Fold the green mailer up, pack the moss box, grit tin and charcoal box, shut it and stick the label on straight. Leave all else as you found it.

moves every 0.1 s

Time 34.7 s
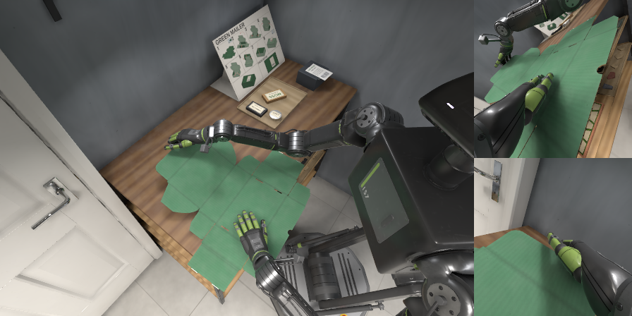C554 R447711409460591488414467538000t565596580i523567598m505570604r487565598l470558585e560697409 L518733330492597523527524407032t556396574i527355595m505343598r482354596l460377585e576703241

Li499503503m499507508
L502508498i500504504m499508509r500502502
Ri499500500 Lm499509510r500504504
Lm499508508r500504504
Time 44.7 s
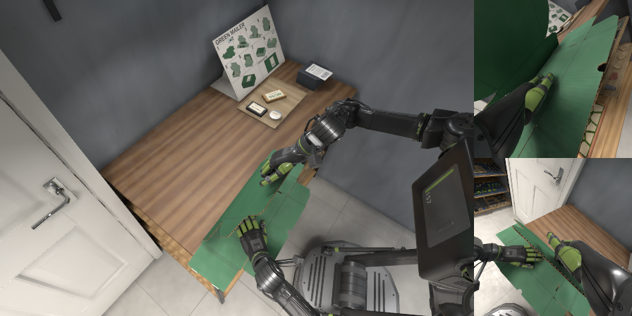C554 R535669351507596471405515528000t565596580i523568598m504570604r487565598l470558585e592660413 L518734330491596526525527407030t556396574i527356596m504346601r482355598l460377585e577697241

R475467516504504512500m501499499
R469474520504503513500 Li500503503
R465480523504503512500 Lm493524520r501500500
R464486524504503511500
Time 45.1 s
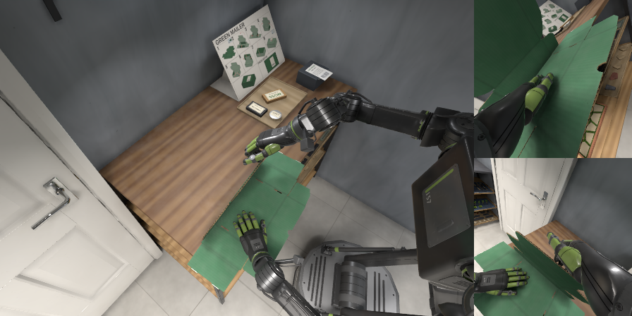C554 R520659360488597477406496533000t565596580i523568598m505569603r487565598l470558585e590653414 L518734330491596526525527407030t556396574i527357597m504346601r482355597l460377585e577697241

R464492524503503510500m499501500 Li500503504
R464496523503503509500 Lr500501501
R466499522503503508500 Lr500501500
R467502521502502507500 Li501502502
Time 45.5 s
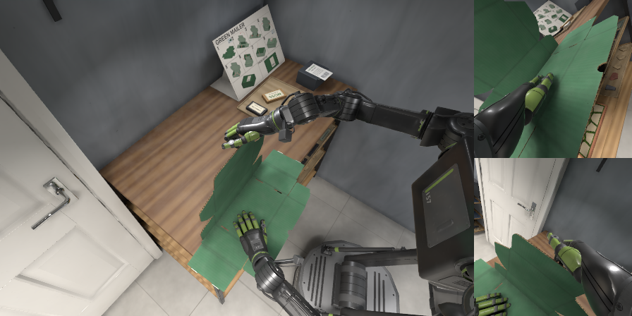C554 R504657371475595482408483536000t565596580i523568598m504570603r487565598l470558585e590652414 L518734330491596526525527407029t556396574i527357597m504347602r483356598l460377585e577697241

R469505520502501506500
R471506519502501505500
R475506516501501504500 Li500502503
R479505513501501504500
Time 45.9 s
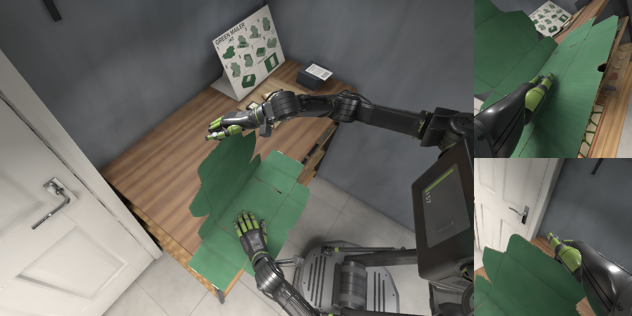C554 R492659379469594484410476537000t565596580i523568598m504570603r487565598l470558585e589652412 L518734330491596526525527407030t556396574i527357597m504346602r483356597l460377585e577697241

R482506511501501503500 Li500502502
R483506511501501503500
R484506511501501504500
R485506510501501504500
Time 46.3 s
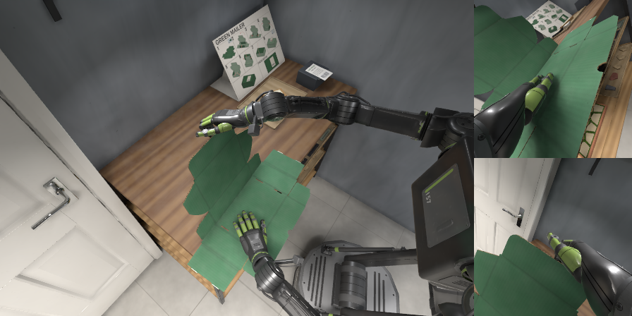C554 R484662384464592486412472538000t565596580i523568598m504570603r487565598l470558585e588653410 L518734330491596526525527407030t556396574i527357597m504346602r483356597l460377585e577697241

R489505507501501503500
Li500502503
Lm493524519
R500499500
Li501502502
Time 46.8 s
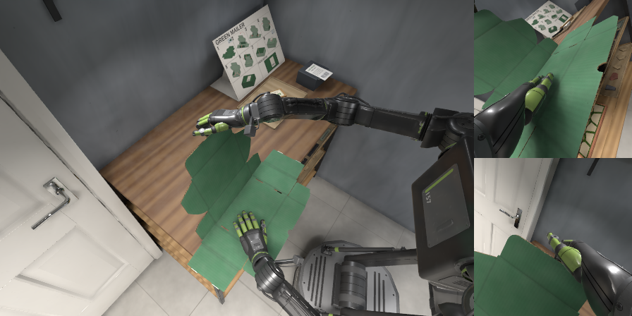C554 R482663385463592487413470538000t565596580i523568598m504570603r487565598l470558585e588653410 L518734330491596526525527407029t556396574i527357597m504347602r483356597l460377585e577697241

Li501501501
hold
R499499500i501512507m500514508r500514507l499509506 Lm494524519
R494500504501501502500 Li500502502
R490497507501501504500l499509505
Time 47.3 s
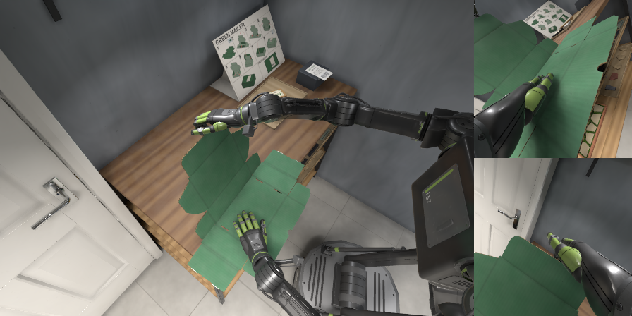C554 R480663386461591488414468538000t565596580i523579604m504583611r487577605l469566590e587653409 L518734330491596526525527407030t556396574i527357597m504347602r483356597l460377585e577697241

R492486505501501505500i500503501
R498474500502502506500
R509471493502502506500
R519474487502501505500
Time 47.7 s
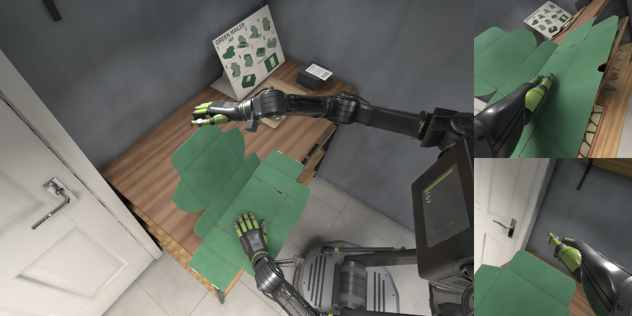C554 R481653385453588491417459539000t565596580i523580605m504584611r487578605l468569591e587651409 L518734330491596526525527407029t556396574i527357597m504347602r483356597l460377585e577697241

R529478481502501505500e507501511
R535481478502502504500e508502511 Lm494524520
R537485482502502504500e508502511
R536490490502502502500 Li500501501
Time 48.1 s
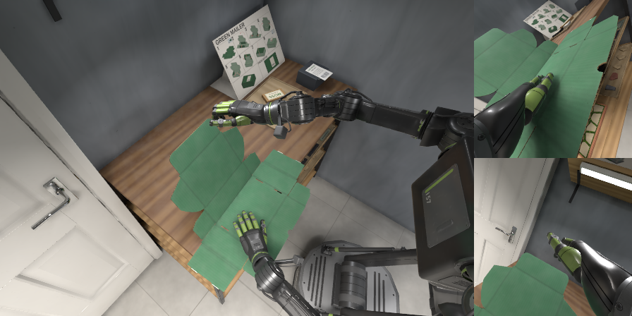C554 R496645377446584495422452540000t565596580i523580605m504584611r487578605l469569591e590652414 L518734330491596526525527407030t556396574i527357597m504346602r483356597l460377585e577697241

R534497506502503498500
R531504520503504495500
R530510531504505493500
R530512537504506492500
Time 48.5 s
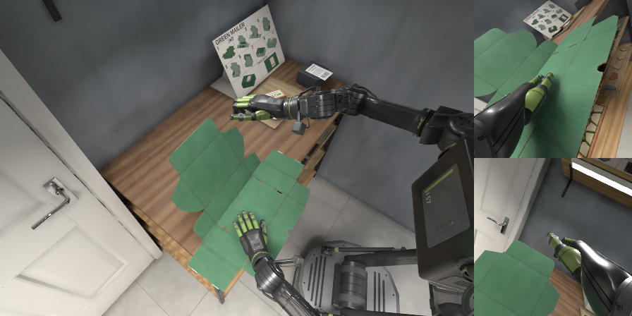C554 R510647387452588503422455543000t565596580i523580605m504584611r487578605l469569591e597654422 L518734330491596526525527407030t556396574i527356596m504346601r483355597l460377585e577697241

R529512538503506492500 Li500501502
R529512538503506492500e526497523 Lm494525520
R528512538504506493500
R528512537504506493500 Li501501501
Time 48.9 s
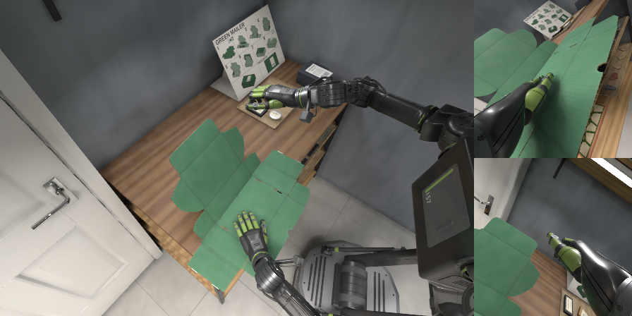C554 R523653405462592512421461548000t565596580i523580605m504584611r487578605l469569591e609654432 L518734330491596526525527407030t556396574i527356597m504346602r483356597l460377585e577697241

R527515534504505493500 Li500501502
R524517530504505493500
R519524522503505494500
R514531513501504495500 Li500502502
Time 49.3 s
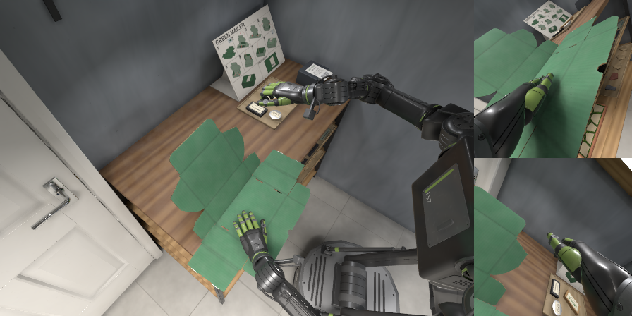C554 R534662417471594519422466552000t565596580i523580605m504584611r487578605l469569591e620655438 L518734330491596526525527407029t556396574i527357598m504347602r483356597l460377585e577697241

R508540504500503496500e515512503 Li501501501
R504545497499503498500e511514500 Li501501500
R502547493498503498500
R501548491498503498500 Li500500499
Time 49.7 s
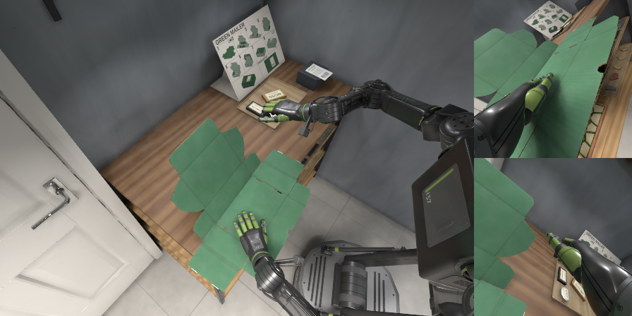C554 R536682416476595518423470556000t565596580i523580605m504584611r487578605l469569591e625662439 L518734330491596526525527407029t556396574i527357598m504347602r483356597l460377585e577697241

R501549490499503498500
R501545491499502498500
R500526495 Li501500498m495523519
Li501500497
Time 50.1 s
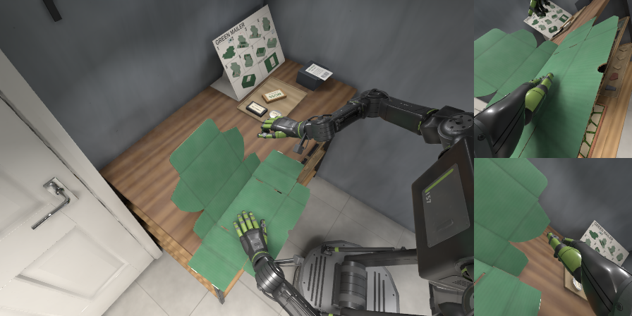C554 R537697413478596517424472559000t565596580i523580605m504584611r487578605l469569591e627670436 L518734330491596526525527407029t556396574i527357598m504347602r483356597l460377585e577697241

Li501499496
Li501498495
Li500499498
Li499499501
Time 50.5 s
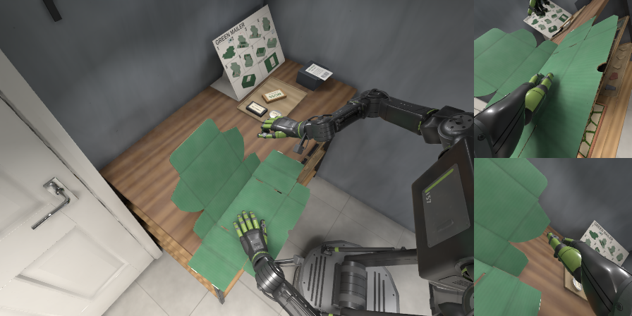C554 R537697413478596517424472558000t565596580i523580605m504584611r487578605l469569591e627670436 L518734330491596526525527407031t556396574i528355593m504346601r483355597l460377585e577697241

R499500500
R498500500 Li499502504
Li500502503
Lm495525520
hold
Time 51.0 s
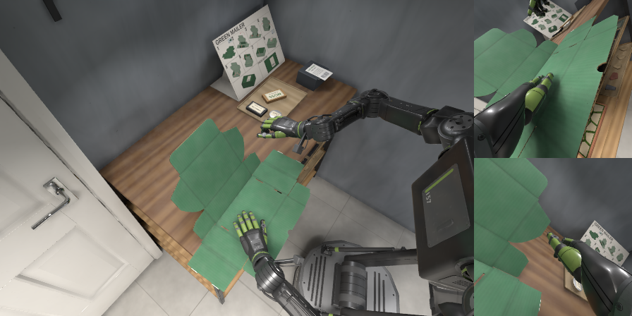C554 R537697413478596517424472558000t565596580i523580605m504584611r487578605l469569591e627670436 L518734330491596526525527407030t556396574i527356596m504346602r483355597l460377585e577697241

Li500501501
Rt503497502i500501503
Rt512477516i499507513m500503504r500502503
Rt505445534i498516519m500510509r500508509l501506507 Li500501500
Rt475420541i498521514m500516511r500518514l502519514 Li500500499
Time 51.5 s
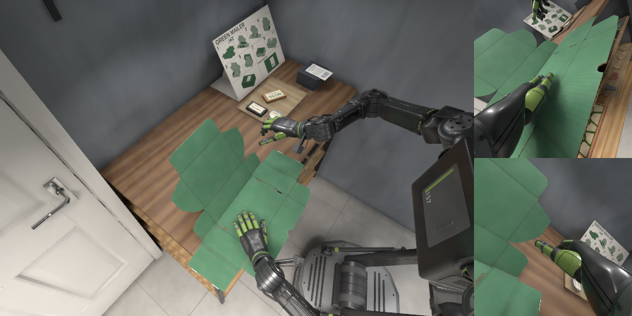C554 R537697413478596517424472558020t574559605i522594622m504592619r487585613l469573597e627670436 L518734330491596526525527407030t556396574i527356596m504347602r483356597l460377585e577697241

Rt446420528i499515505m500515508r500522512l503530510 Li500501500
Rt451449511r500518506l503525503
Rt472471498i500502500m500506502l502512498 Li500500501
Rt487488497l501503499 Li500500501
